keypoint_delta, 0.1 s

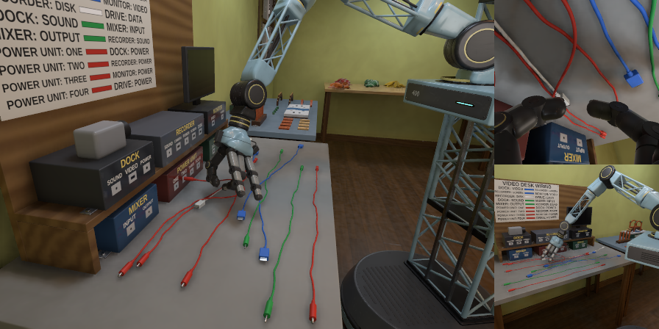R -69 371 791, -27 89 -37, 65 -11 -75, 25, tips 0 -25 157, 30 125 157, 0 23 160, -30 123 159. Camera 421, 1 35 94, 100 -2 0

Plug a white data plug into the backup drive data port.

R477490498516502488519504503t500500500i500500500m500500500r500502498
